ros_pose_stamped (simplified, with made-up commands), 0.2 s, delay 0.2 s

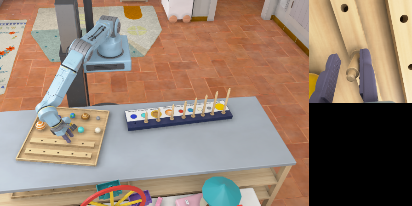R -176 -613 50, 40 -12 -91, -29 -96 0, 28. Camera 27 -1695 1199, 15 75 -65, 99 -15 5
pose: {position: {x: -0.1765, y: -0.6130, z: 0.0499}, orientation: {x: 0.967, y: -0.140, z: 0.210, w: 0.032}}
gripper: {position: 0.0282}

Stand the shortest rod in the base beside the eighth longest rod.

pose: {position: {x: -0.1766, y: -0.6130, z: 0.0502}, orientation: {x: 0.967, y: -0.141, z: 0.210, w: 0.031}}
gripper: {position: 0.0002}
